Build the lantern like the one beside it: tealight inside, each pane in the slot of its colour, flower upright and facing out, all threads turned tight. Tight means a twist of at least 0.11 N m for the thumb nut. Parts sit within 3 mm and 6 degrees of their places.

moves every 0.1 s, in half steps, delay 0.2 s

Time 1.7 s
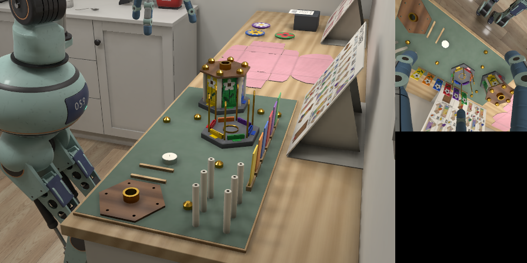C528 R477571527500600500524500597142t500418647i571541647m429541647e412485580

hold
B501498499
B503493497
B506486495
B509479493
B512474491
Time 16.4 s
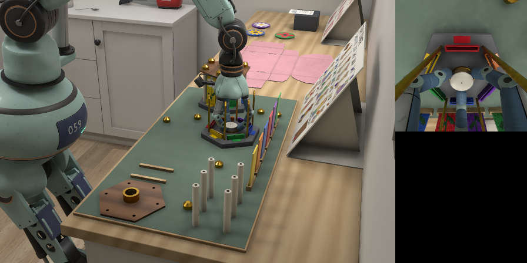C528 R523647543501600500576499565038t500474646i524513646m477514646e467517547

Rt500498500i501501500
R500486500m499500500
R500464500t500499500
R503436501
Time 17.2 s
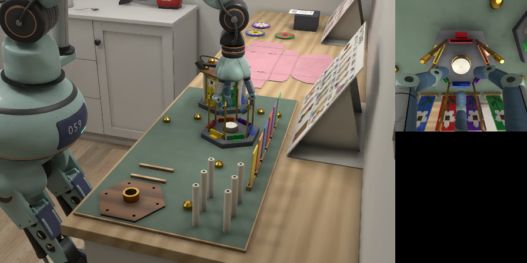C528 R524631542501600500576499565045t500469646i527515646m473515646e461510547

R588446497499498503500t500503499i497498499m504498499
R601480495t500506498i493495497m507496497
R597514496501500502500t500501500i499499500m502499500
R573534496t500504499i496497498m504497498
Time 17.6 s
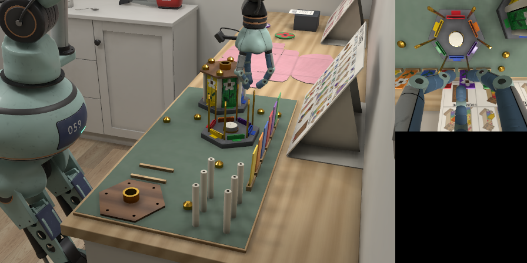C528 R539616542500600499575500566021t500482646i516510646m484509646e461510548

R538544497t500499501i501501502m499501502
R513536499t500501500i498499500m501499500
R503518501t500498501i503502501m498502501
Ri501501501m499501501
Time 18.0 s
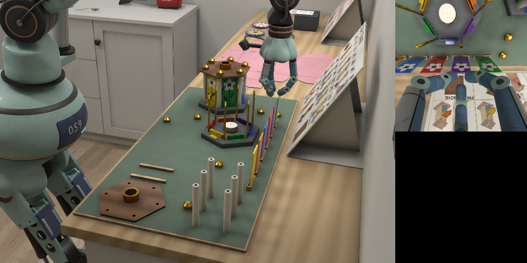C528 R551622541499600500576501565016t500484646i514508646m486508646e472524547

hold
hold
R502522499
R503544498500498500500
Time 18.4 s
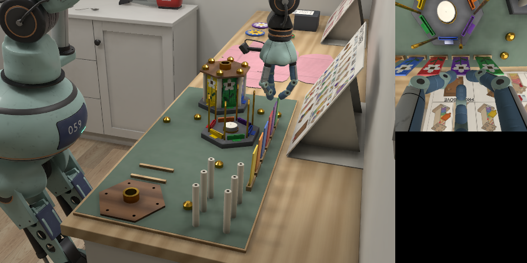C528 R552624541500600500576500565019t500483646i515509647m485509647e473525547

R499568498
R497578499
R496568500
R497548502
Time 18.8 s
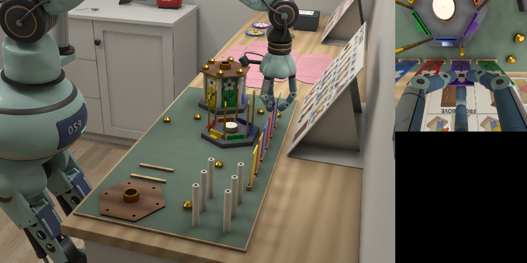C528 R552635541499600500575500566019t500483646i515509647m485509647e475529547

R498524501
hold
R500500500
Rt500505500i495497500m505497500
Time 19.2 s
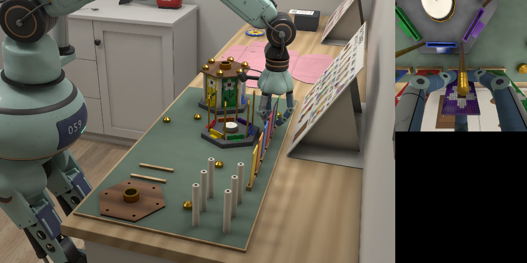C528 R551643541500600500575500566019t500483646i515509647m485509647e478535547

hold
Rt500505500i495497500m505497500
Rt500505500i495497499m505497499
Rt500505500i495497499m505497499
Rt500505500i495497500m501499500
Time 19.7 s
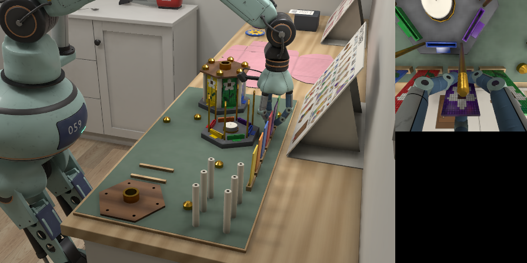C528 R551643541500600500575500566008t500488647i510506647m490506647e478535547

Rt500506500i495498500m501499499
Rt500502499i497499499m504497498
Rt500505496i494497495m509494495
Rt500508495i490494493m513492493
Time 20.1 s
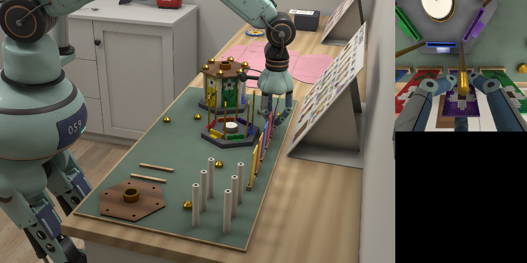C528 R551643541500600500575500566003t500492648i507504648m489506648e478534547

Rt500509495i489494493m514492492
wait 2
R500476500
R502450499500502500500
R502422499500514500500
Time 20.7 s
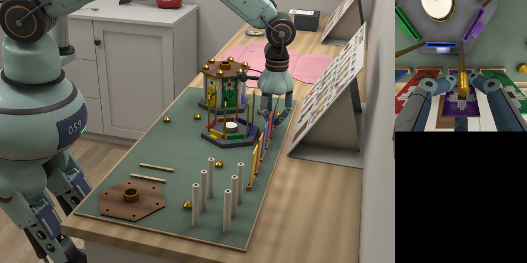C528 R551643541500600500575500566001t500492646i506503646m491505647e478535547

R503406501500528500500
R498404504498550501500
R490412506499572503500
R485416510498582501500
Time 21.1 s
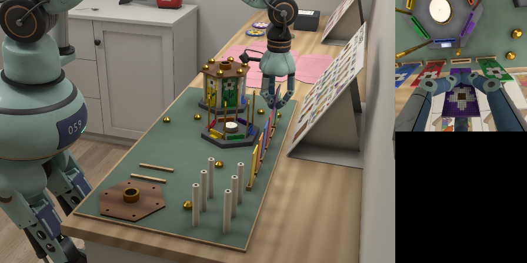C528 R552628541500600500582500558001t500492646i506503646m491505647e474527547

R478422514498582501500
R466428521498584501500
R458438527498582501500
R451458531498578501500
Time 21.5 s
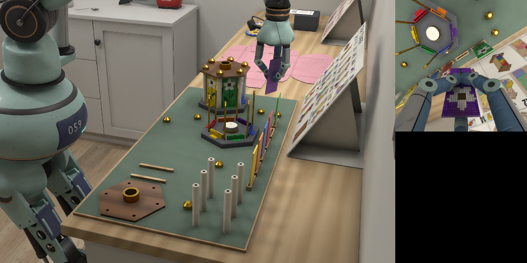C528 R548607544499600499600501496001t500492646i506503646m491505647e465514549

R449480532498574501500
R459522526497574502500
R473558517498578501500
R486580509498582501500
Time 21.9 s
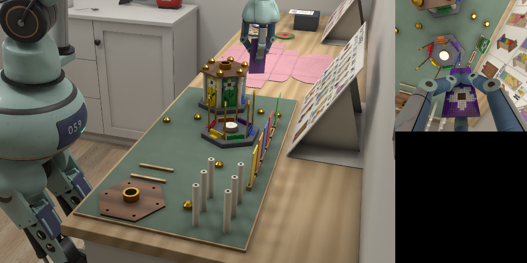C528 R538600549499600498585500448001t500492646i506503646m491505647e458507552

R494584502497580499500
R498592501497568499500
R498590501497550499500
R500574500497528499500
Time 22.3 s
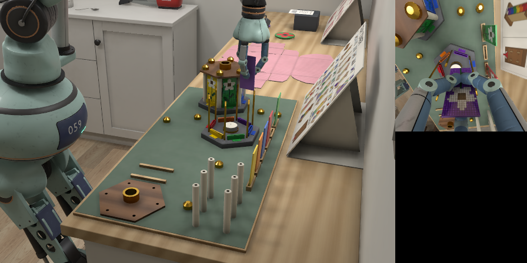C528 R534618552497600497536498407001t500492646i506503646m491505647e463511553

R500550500
R500524500
R499508498502500499500
hold
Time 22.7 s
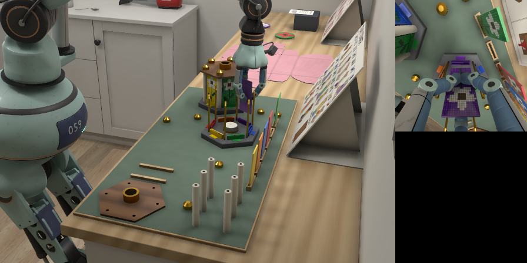C528 R534632552496600496519497402001t500492646i506503646m491505647e467517553

hold
R501508502495502503500
R502518503493506507500
R502524503
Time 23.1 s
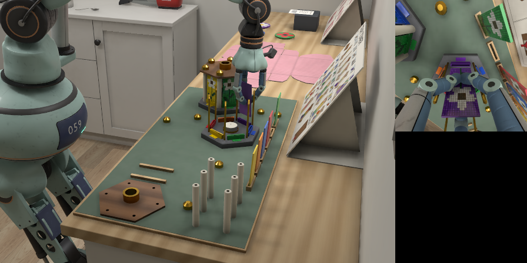C528 R534632552496600497518498402001t500492646i506503646m491505647e467517553

R500524500498502501500
R498522501
R498520501
hold
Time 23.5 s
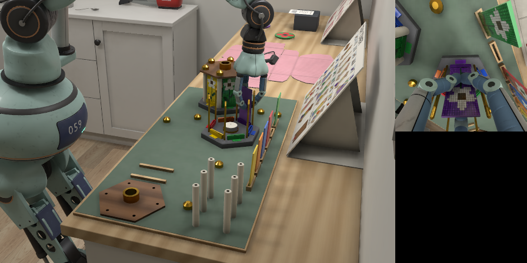C528 R534637552493600494516495401001t500492646i506503646m491505647e470521554

hold
R500500500
hold
Rt500506497i492497496m509494495
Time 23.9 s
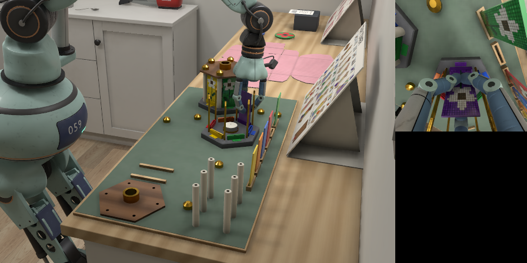C528 R534639552493600494516495401001t500492646i506503646m491505647e471522554

Rt500502499i497499498m503498498
Rt500499500i501500500m499501500
Rt500497500i503502500m498501500
Rt500495500i504503500m496502500
Rt500495500i505504500m496502499
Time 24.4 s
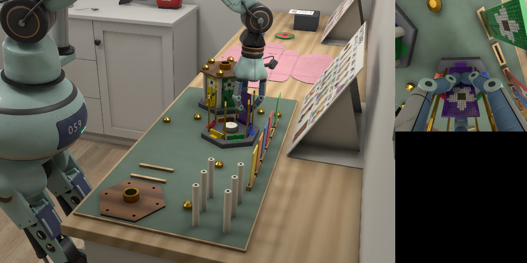C528 R534639552493600494516495401004t500491647i508503646m489506648e471522554

Rt500496500m498501499
hold
R500496500
R500478500m501500500
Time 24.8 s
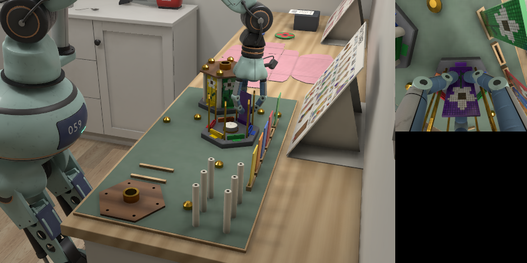C528 R534639552493600494516495401014t500486647i512507646m486508647e471522554

R500456500
R500426500502498499500
R500406500503498498500t500498500i502501500m498501500
R508408502505498497500
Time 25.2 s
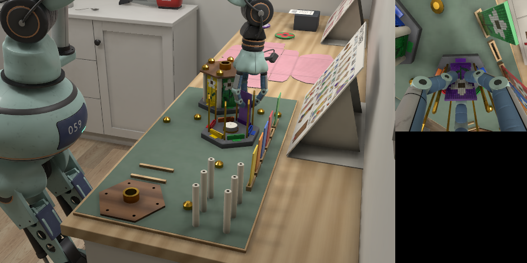C528 R534633552493600494516495401014t500485647i513507646m487508647e469519554

R521426503504498495500
R548462508502498496500
R572496513503498498500
R585524515505498497500
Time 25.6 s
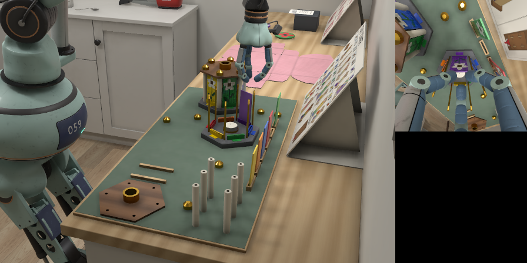C528 R538614553497600496517497402018t500483647i515508646m485509647e462511553

R582538514504498495500
R556542510502498496500
R527536505
R510520501501500497500
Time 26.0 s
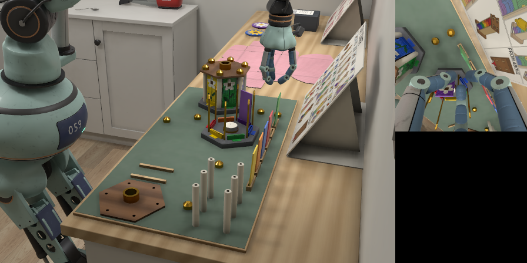C528 R555620556499600499519499402018t500483647i515508646m485509647e473525554

hold
R500502500
hold
hold
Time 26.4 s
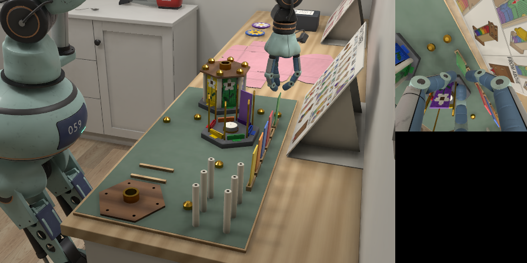C528 R557623556500600500519500402018t500483647i515508646m485509647e476530555

hold
R501520497
R502544496500498500500
R501568497
R497578499
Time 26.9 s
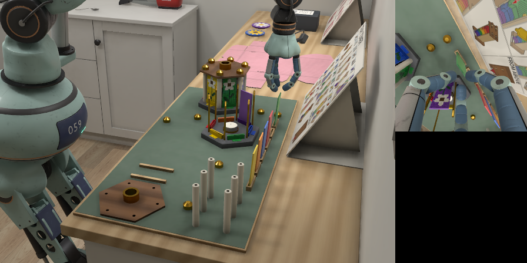C528 R557625556500600500519500402018t500483647i515508646m485509647e476530555

R496568500
R498548501
R498524501
hold
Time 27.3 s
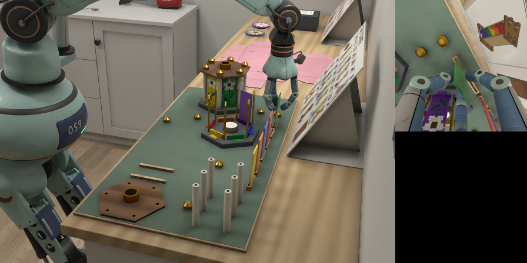C528 R556640556500600500520500402018t500483647i515508646m485509647e479537554

hold
R500500500t500505500i496498500m504497500
hold
Rt500505500i496498500m505497500
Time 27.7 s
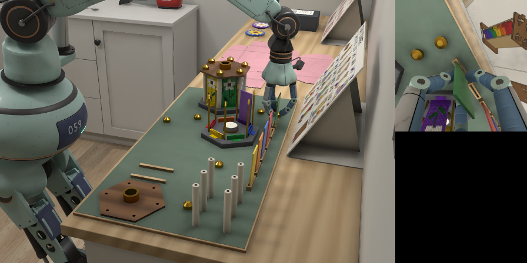C528 R556643556500600500520500402018t500483647i515508646m485509647e480539555

Rt500505500i496498500m505497500
Rt500505500i496498500m505497500
Rt500505500i499500500m505497500
Rt500501499i498499499m504498499
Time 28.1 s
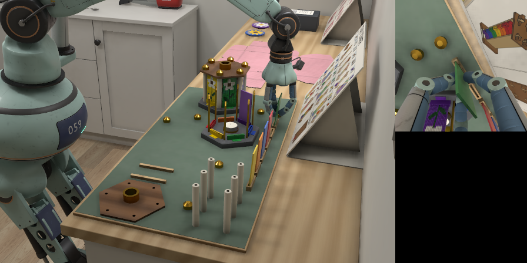C528 R556643556500600500520500402007t500489647i511506647m490506647e480539555

Rt500504498i493496497m505498497
Rt500507496i489493494m508496494
Rt500508496i489493493m509496494
Rt500508496i489493494m510496495
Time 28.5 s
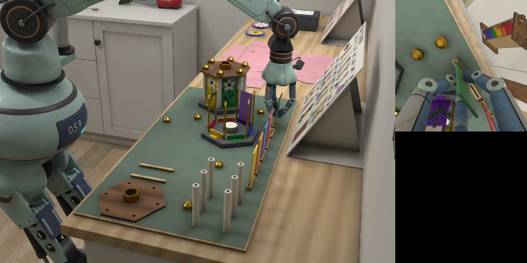C528 R556643556500600500520500402003t500491647i510506647m493504647e480539555

Ri489493494m509496495
Rt500508496
Ri488492493m510496495
hold
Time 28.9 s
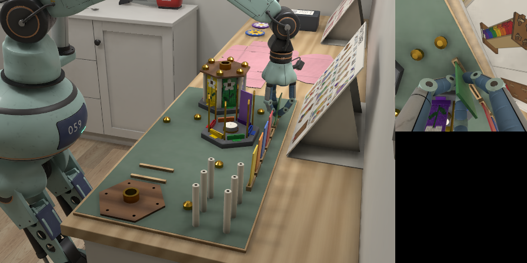C528 R556643556500600500520500402001t500492646i509505647m494503646e480539555

R500496500t500509496m510496494
R500478500
R502454499500498500500
R500422496500490500500
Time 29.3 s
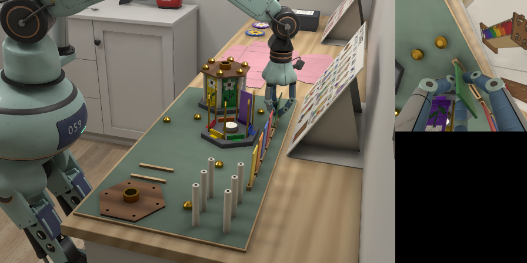C528 R556642556500600500520500402001t500493647i509505647m494503646e480538555

R495400492500476500500
R484398482501450502500
R470410472503428501500
R457424458503418501500
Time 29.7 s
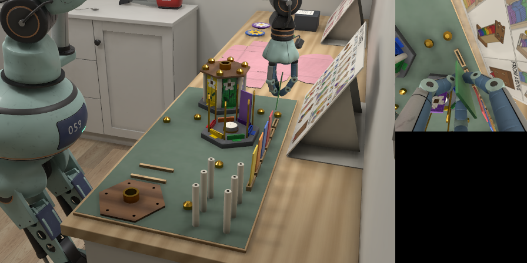C528 R555622554500600500539500408001t500493647i509505647m494503646e474527553

R446436452502414499500
R437450445502414499500
R433458443500416500500
R432464441500416500500
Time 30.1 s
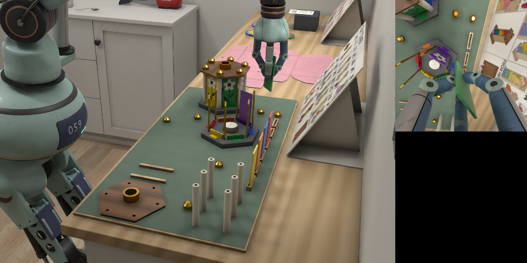C528 R545609545501600502581500442001t500493647i509506647m494503646e466516550

R432472441503416501500
R440494450503422501500
R455522462500430500500
R474558478501428497500
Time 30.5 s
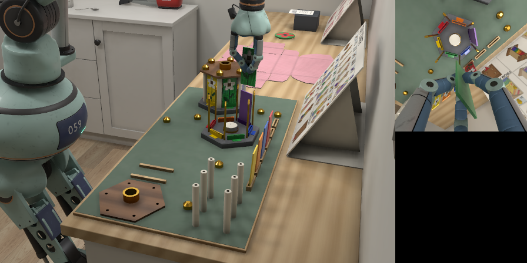C528 R529603532500600503600500507001t500493647i509506647m494503646e452502543

R492584491502424499500
R499598498502434499500
R500600500501452497500t501508495i488491492m510497494
R500578500499476498500
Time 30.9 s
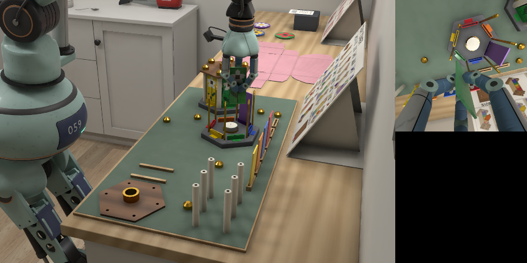C528 R526616529499600504585498552001t500493647i509506647m494503646e454504541

R500554500
R500526500
hold
hold
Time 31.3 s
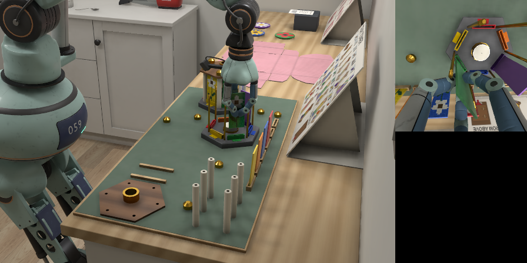C528 R526631529499600504576498565001t500493646i509505647m494503646e461512540

hold
hold
R502510499506498501500
R503520498509498504500
R503526498t501508496m509497496
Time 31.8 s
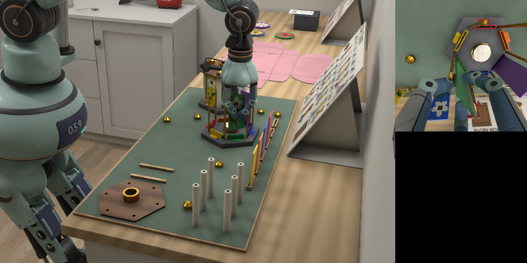C528 R526632529499600504576498565001t500493646i509505647m494503646e461512540

R502526499503500501500
R500522500
R499520498
R500512500
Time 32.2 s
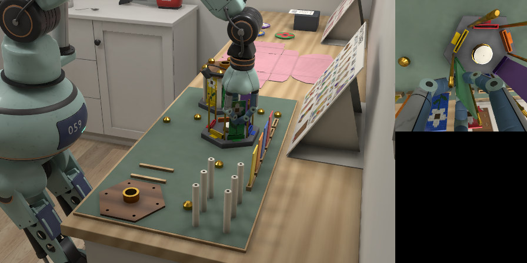C528 R526637529497600509576496565001t500493646i509505647m494504646e464516538

hold
hold
hold
Rt500504498i494495496m505499498
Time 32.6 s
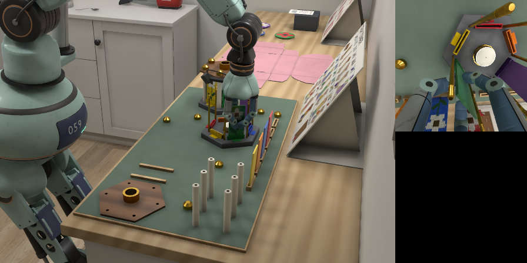C528 R526639529498600509576496565001t500493646i509505647m494503646e465517538

Rt500501500i499500500m501500500
Rt500498500i502501500m498501500
Rt500496500i503502500m496502500
Rt500494499i504502499m494504499
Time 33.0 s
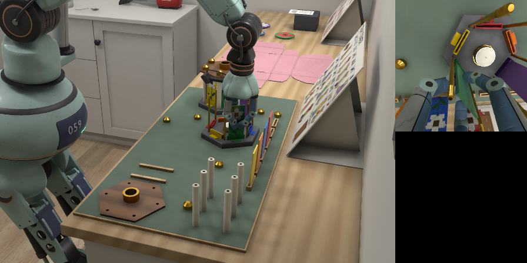C528 R526639529498600509576496565003t500492647i510506647m493503647e465517538

Rt500494500i504502499m495503500
Ri501501500
Rt500499500i499500500
R500490500
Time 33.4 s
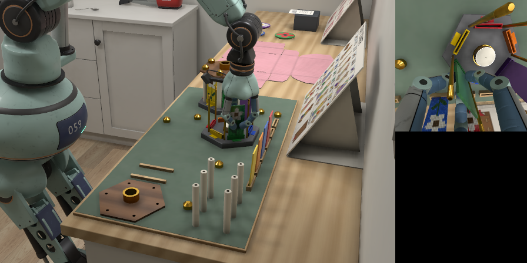C528 R526639529498600509576496565014t500485646i514508646m488507646e465517538

R500470500
R500444500498500501500
R498420501496500500500
R506410494494500499500t500498500i502501500m498501500
